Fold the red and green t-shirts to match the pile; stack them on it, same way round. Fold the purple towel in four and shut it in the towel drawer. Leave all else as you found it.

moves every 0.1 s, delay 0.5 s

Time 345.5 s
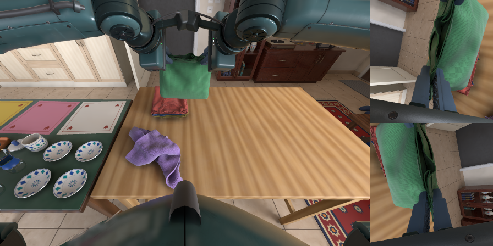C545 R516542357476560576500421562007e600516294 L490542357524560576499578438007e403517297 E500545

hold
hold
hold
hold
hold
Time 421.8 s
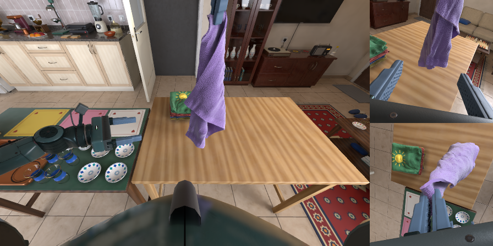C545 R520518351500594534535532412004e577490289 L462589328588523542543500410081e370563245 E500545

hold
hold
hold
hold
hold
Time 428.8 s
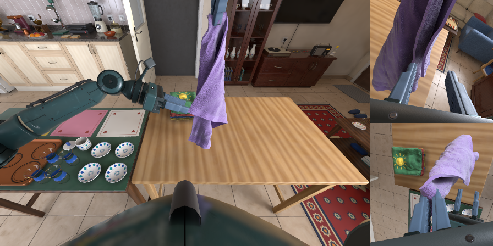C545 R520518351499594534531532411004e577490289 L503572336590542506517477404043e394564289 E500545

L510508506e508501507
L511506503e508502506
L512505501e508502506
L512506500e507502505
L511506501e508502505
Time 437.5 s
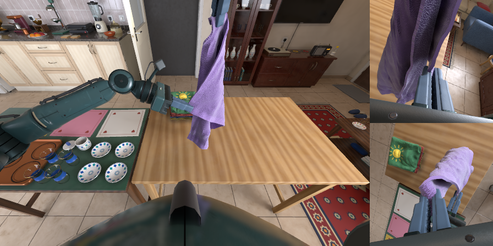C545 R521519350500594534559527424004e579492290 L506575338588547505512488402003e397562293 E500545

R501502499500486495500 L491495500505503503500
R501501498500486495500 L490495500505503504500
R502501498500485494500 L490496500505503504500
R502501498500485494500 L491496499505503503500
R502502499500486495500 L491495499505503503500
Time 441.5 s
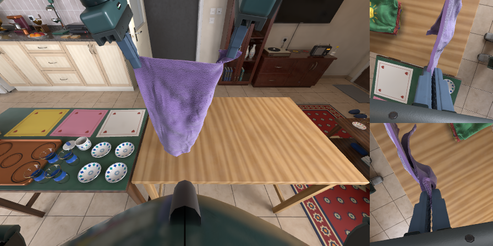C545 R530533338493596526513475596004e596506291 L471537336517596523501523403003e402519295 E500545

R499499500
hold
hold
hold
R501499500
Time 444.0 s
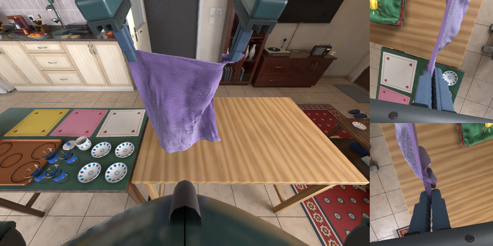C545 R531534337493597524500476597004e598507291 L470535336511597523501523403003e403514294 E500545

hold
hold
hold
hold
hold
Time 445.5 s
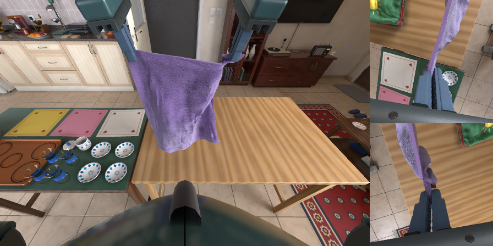C545 R531534337493597524500476597004e598507291 L470535336511597523501523403003e403514294 E500545

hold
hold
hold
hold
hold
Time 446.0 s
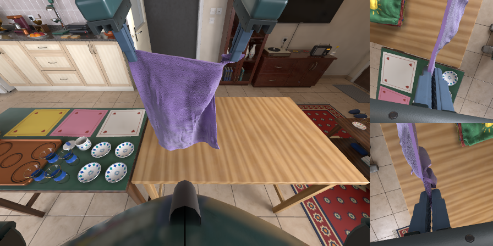C545 R531534337493597524500476597004e598507291 L470535336511597523501523403003e403514294 E500545

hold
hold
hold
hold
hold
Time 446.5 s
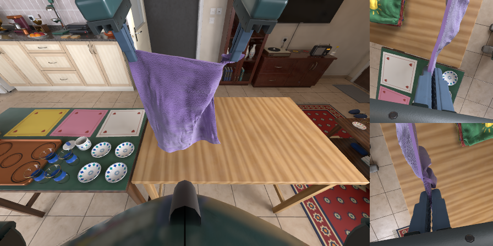C545 R531534337493597524500476597004e598507291 L470535336511597523501523403003e403514294 E500545

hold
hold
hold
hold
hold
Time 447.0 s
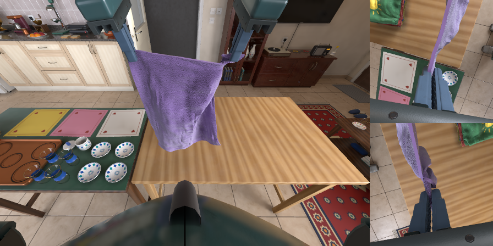C545 R531534337493597524500476597004e598507291 L470535336511597523501523403003e403514294 E500545

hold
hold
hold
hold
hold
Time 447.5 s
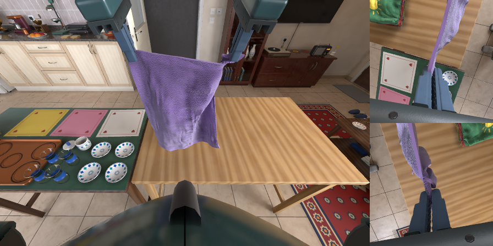C545 R531534337493597524500476597004e598507291 L470535336511597523501523403003e403514294 E500545

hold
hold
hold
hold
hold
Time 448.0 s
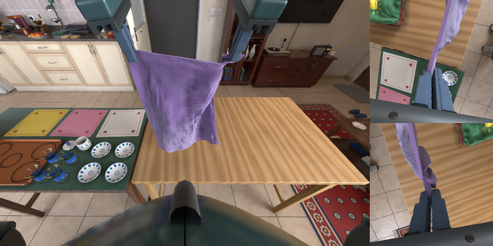C545 R531534337493597524500476597004e598507291 L470535336511597523501523403003e403514294 E500545

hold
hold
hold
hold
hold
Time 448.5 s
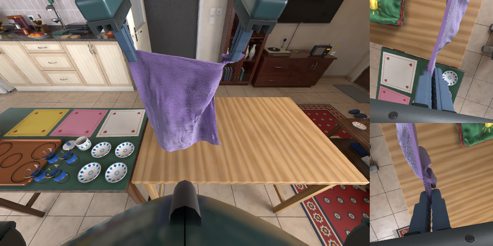C545 R531534337493597524500476597004e598507291 L470535336511597523501523403003e403514294 E500545

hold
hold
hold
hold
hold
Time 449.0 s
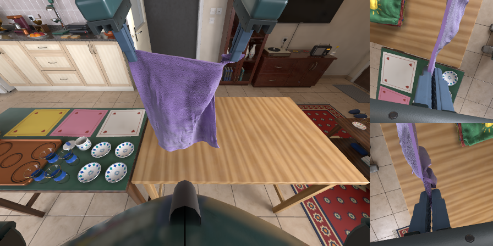C545 R531534337493597524500476597004e598507291 L470535336511597523501523403003e403514294 E500545

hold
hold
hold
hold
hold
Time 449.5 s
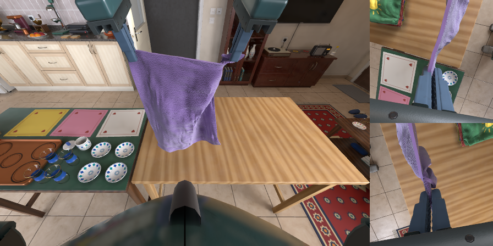C545 R531534337493597524500476597004e598507291 L470535336511597523501523403003e403514294 E500545

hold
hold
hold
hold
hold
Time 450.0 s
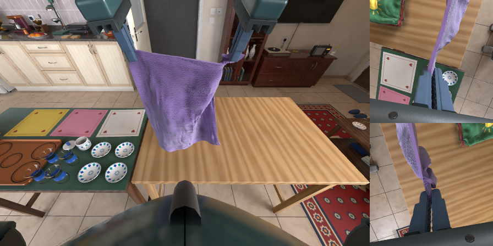C545 R531534337493597524500476597004e598507291 L470535336511597523501523403003e403514294 E500545

R499509501500498505500 L503495503501500501500
R497517503499497510500e515514497 L507490505502500501500
R498521504498497512500 L510488506502500500500e509488500
R497520504498497513500 L510488506503500500500e508484497
R496520503498496513500 L508488506e509486498
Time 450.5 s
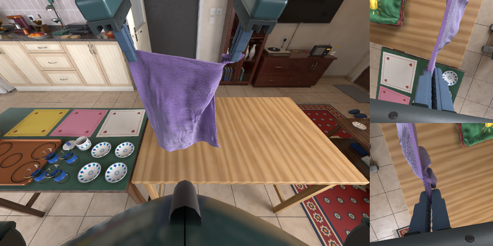C545 R531534337493597524500476597004e598507291 L470535336511597523501523403003e403514294 E500545

R496520503498496513500 L508488506502500500500
R494519504498497513500 L508490506502500501500
R490518505498497514500 L508491506
R488517504498497514500 L507492506502499501500
R488518504497497515500 L507493506502499502500
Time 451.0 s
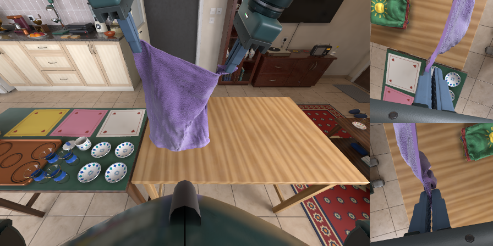C545 R530544338472594521499478598004e606517290 L474529339510596527501527404003e408508294 E500545

R488518504497497515500 L508493506
R489517505497498515500 L508492506501500502500
R488516504498498514500 L507492506502499502500
R488517504498497514500 L507493505
R485516504497497515500 L507494505501500501500
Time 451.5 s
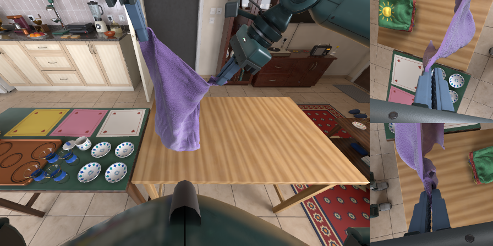C545 R525554341448584515499482598004e611528289 L478524342508595529501529404003e414505296 E500545

R482515504496498515500e497520503 L506495505501500502500
R480514503495499515500e496519503 L506496504501499503500
R481513503495499515500 L505495503502499502500e510490498
R481513503496498515500 L506495504502499502500e510489495
R482512504496498514500 L505496504501499502500e510490496
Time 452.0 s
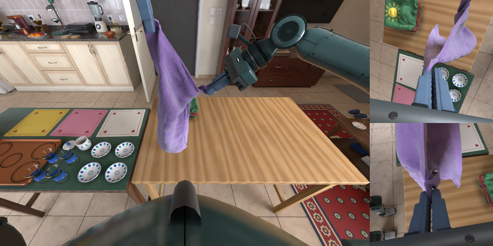C545 R519562343429570510499485599004e613538289 L482521345505595531501531405003e419502297 E500545

R488508503497499509500 L504497502e507494498
Le502497499
R500501499
hold
hold
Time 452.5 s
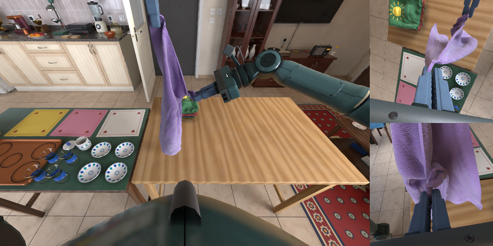C545 R509569345412548503499492600004e610550291 L485519347500594533501533406003e424498296 E500545

R501501500500500499540
R501501500499500499540
R502500499499500499540
R503498499500500500540
R508497499500500501535
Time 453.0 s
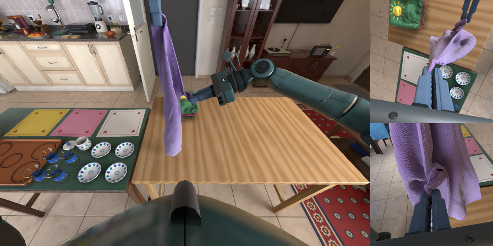C545 R507571345410543502499494600004e609555291 L486518347499594533501533406003e426497295 E500545

R513497498500500502500
R515496497500500502500 L500500500
R516496497500500502500
R517497497500500503500
R520498497
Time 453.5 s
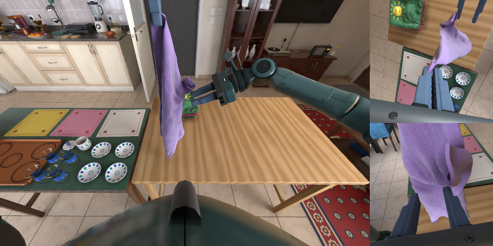C545 R508571345410544502499495600039e609554291 L486518347499594533501533406003e426497295 E500545

R521498497500499502500
R519499498500499502500
R512500499500500502500
hold
hold
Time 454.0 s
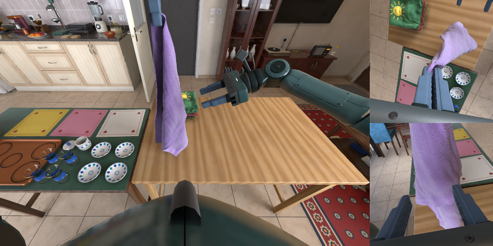C545 R517569343408540502500495600060e614556286 L485518347499594533501533406003e426497295 E500545

hold
hold
hold
hold
hold
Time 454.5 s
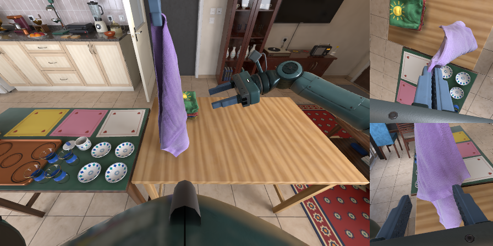C545 R523569342407538501499495600060e618557281 L485518347499594533501533406003e426497295 E500545

hold
hold
hold
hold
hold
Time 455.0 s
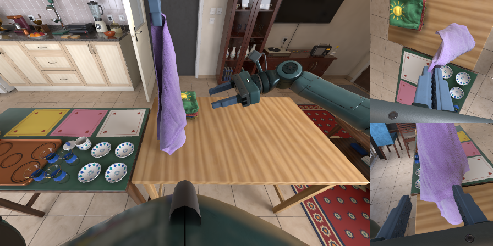C545 R523569343407538501499495600060e618557281 L485518347499594533501533406003e426497295 E500545

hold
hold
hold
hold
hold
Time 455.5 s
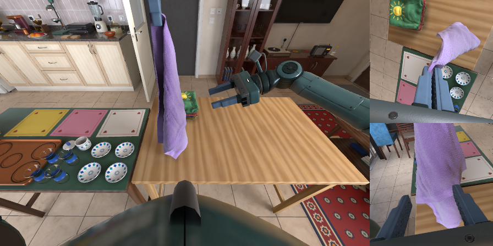C545 R523569343407538501499495600060e618557281 L485518347499594533501533406003e426497295 E500545

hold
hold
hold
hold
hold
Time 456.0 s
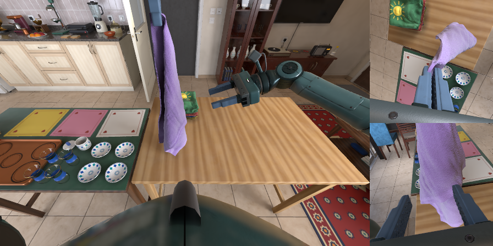C545 R523569343407538501499495600060e618557281 L486518347499594533501533406003e426497295 E500545

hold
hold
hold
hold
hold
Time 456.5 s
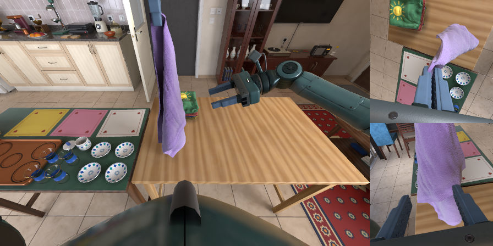C545 R523569343407538501499495600060e618557281 L485518347499594533501533406003e426497295 E500545

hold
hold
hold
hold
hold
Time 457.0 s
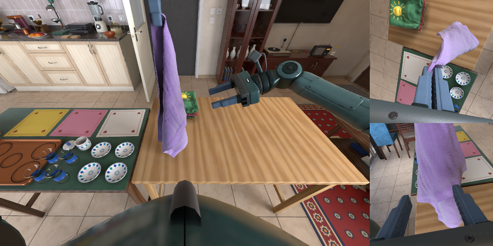C545 R523569343407538501499495600060e618557281 L485518347499594533501533406003e426497295 E500545

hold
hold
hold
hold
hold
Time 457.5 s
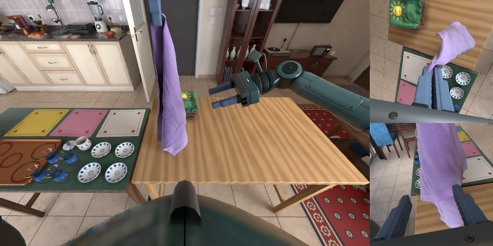C545 R523569343407538501499495600060e618557281 L485518347499594533501533406003e426497295 E500545

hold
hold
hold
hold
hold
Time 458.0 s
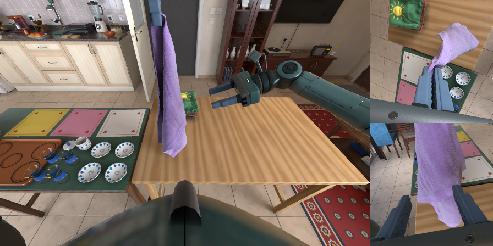C545 R523569343407538501499495600060e618557281 L485518347499594533501533406003e426497295 E500545

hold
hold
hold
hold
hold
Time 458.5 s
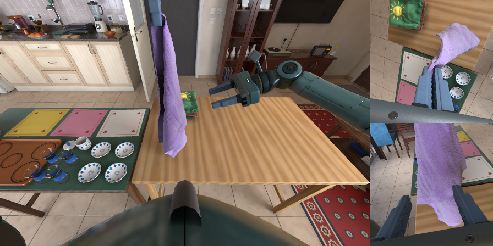C545 R523569343407538501499495600060e618557281 L485518347499594533501533406003e426497295 E500545

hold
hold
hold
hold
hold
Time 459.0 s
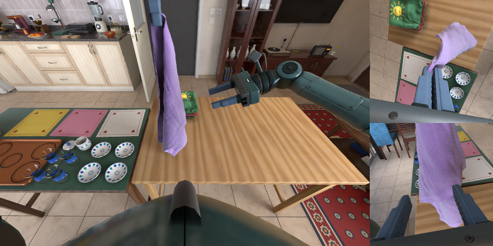C545 R523569343407538501499495600060e618557281 L485518347499594533501533406003e426497295 E500545

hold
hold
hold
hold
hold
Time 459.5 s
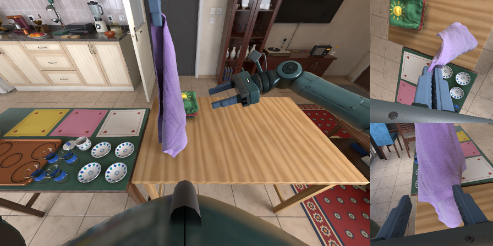C545 R523569343407538501499495600060e618557281 L485518347499594533501533406003e426497295 E500545

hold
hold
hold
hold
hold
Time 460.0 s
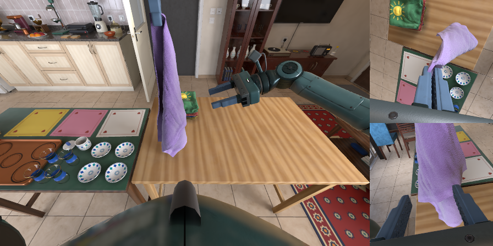C545 R523569343407538501499495600060e618557281 L485518347499594533501533406003e426497295 E500545

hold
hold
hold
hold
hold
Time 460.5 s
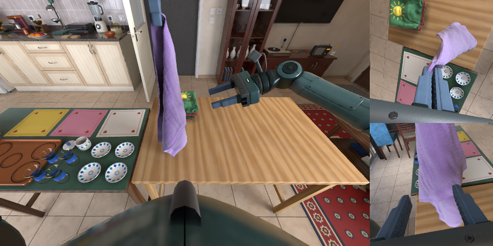C545 R523569343407538501499495600060e618557281 L485518347499594533501533406003e426497295 E500545

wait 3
R500500500500500500490 L500500500500503501500
R501501500 L500500500500507502500
R501501499 L500500500500508503500
R501502499 L500500500500508503500
Re501499499 L500500500500510503500
R501502499500500501500 L500499500500512504500
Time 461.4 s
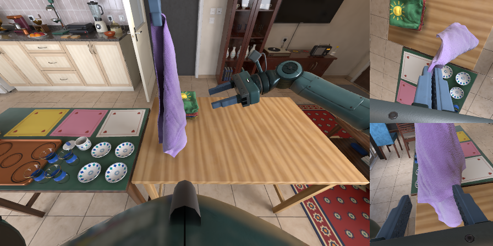C545 R523569343407538501499495600060e618557281 L485518347499594533501533406003e426497295 E500545

R501502499 L500499500500512504500
R501503499 L500500500500512504500
R501502499 L500500500500512504500
R500502499 L500500500500512504500
R500502499 L500500500500513504500
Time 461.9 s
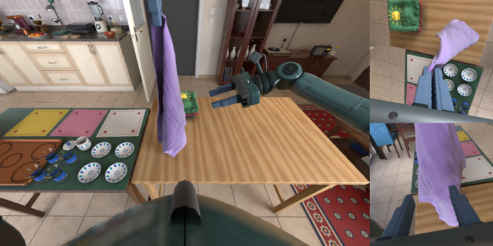C545 R523569342407538501499495600050e618557281 L485518347500595533486532406003e426498296 E500545

R501502498 L500500500500513505500
R501502498 L500500500500513505500
R501502499 L501499500500513505500
R501503499 L500499500500513504500e500498499
R501502499500500501500 L500500500500513504500
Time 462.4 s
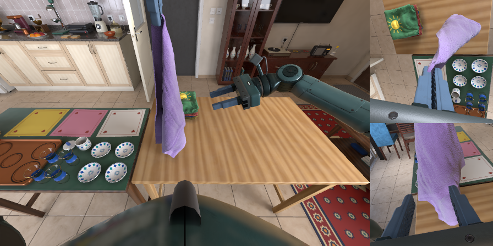C545 R524570342407537502500495600050e618558280 L485518348500595532461530413003e426499296 E500545

R501502499 L500500500500513504500
R501502499 L500500500500513505500
R501503499 L500500500500513505500
L500500500500513505500
R501502499 L500500500500513504500
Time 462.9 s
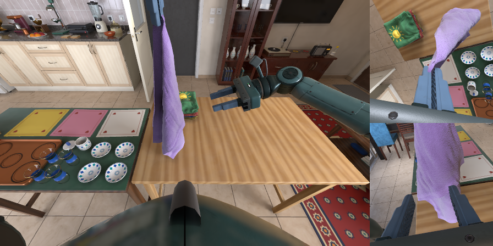C545 R524572341407537501499495600050e619558279 L485518348500595532439526425003e426498296 E500545

R501502498 L500499500500513504500
R501503498 L500500500500513504500e499494496
R501502499 L500500499500513505500
R501502499 L500499499501512505500e499494495
R501502499500499501500 L500500500501513504500
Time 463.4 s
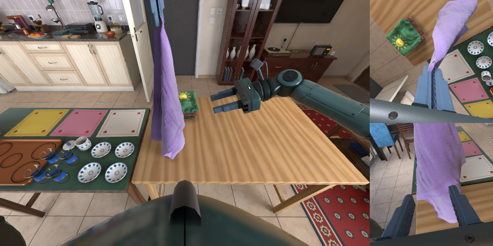C545 R525573340407536501500495600050e619559279 L485518348499595532421520441003e427499297 E500545

R501502499 L500500500500513504500
R500502499 L500500500500513504500
R500503499 L500500500500513505500
R501503499 L500500500500513505500
R501502499 L500499500500513505500
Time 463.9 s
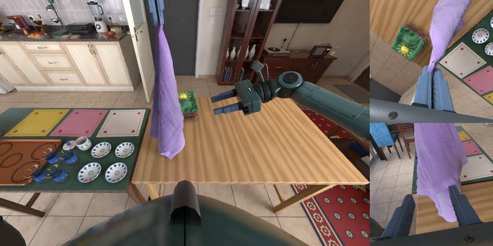C545 R525574340407536501499495600050e620559278 L486518347499594533409513461003e426497295 E500545

R501502499 L500499500500513504500
R501502499 L500500500500512504500
R501502499 L500500500500512504500e500498499
R501502499 L500500500500513505500
R501503498 L500499500500513504500
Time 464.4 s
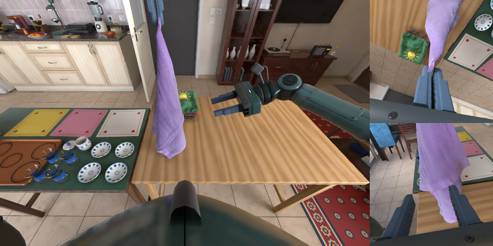C545 R526575339406535501499495600050e620560277 L486518348500594533401505485003e426498296 E500545

R501503498500500501500 L500500500500512504500
R501502499 L500500500500512504500
R501502499 L500500500500512504500
R501502499 L500500500500512504500
Re501497500 L500500500500510504500
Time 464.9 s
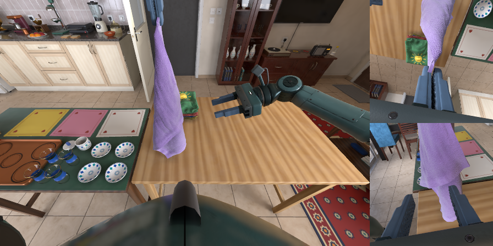C545 R526577339406535501499495600050e620560276 L485518348500594533400497508003e426498296 E500545

R500501499 L500499500500508503500
R501501499 L500499500500508503500
R501502499 L500500500500507503500
L500500500500505502500
hold
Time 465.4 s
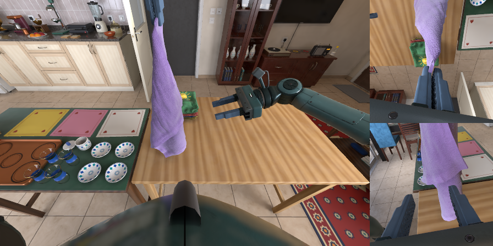C545 R527578338406534501499495600050e621561276 L485518348500595533404491527003e426499297 E500545

hold
hold
hold
hold
hold
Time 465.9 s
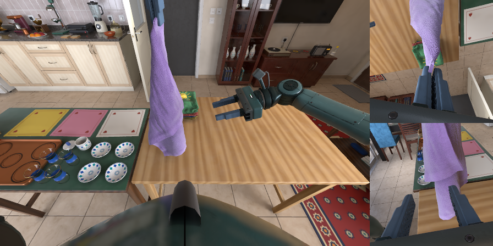C545 R527578338406534501499495600050e621560275 L485518348500595533409486540003e426499297 E500545

hold
hold
hold
hold
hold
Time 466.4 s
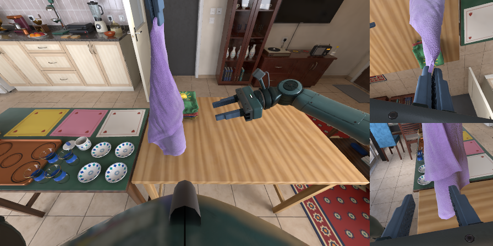C545 R527578338406534501499495600050e621560275 L485518348500595533409486540003e426499297 E500545

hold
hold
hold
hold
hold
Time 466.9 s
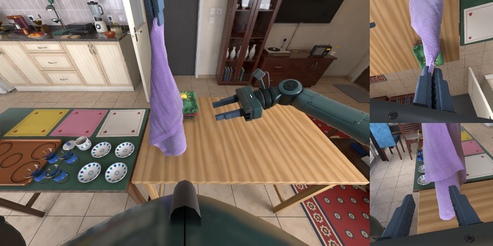C545 R527578338406534501499495600050e621560275 L485518348500595533409486540003e426499297 E500545

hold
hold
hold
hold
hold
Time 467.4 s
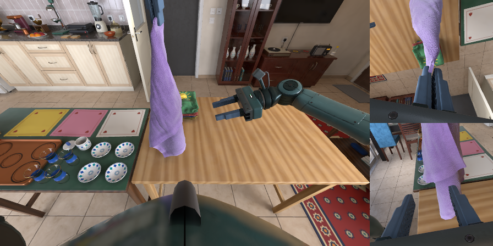C545 R527578338406534501499495600050e621560275 L485518348500595533409486540003e426499297 E500545

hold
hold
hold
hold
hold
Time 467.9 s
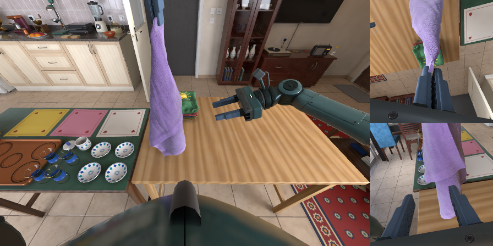C545 R527578338406534501499495600050e621560275 L485518348500595533409486540003e426499297 E500545

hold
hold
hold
R504500498497501500500 L504500495500503501500
R508500497494501499500 L508500490500507502500
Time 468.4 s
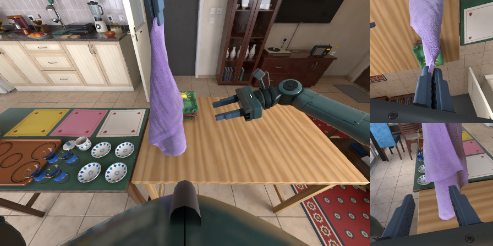C545 R527578338406534501499495600050e621560275 L485518348500595533409486540003e426499297 E500545

R511499496496499499500 L511500489500508503500
R511499496499496499500 L510500490500508503500
R510499497500496499500 L510500491500508503500e504495498
R509499498500496498500 L509499491500509503500
R510499497500496498500 L510499491500509503500
R511499496500495498500 L510500491500509503500
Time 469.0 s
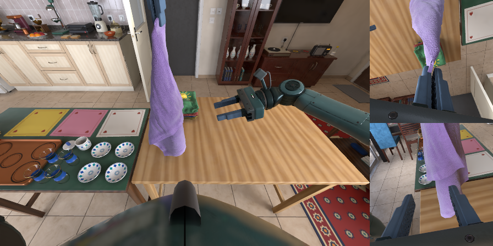C545 R529578337406535500499500600050e622559274 L488518345500595533412484545003e427499297 E500545

R512499496500495499500 L511500490500509503500
R512498496500495499500 L512500488500511504500
R513499496501495498500 L513500487500511504500
R513499496501494498500 L513500488500511504500
R514499496500494498500 L513500488500511504500
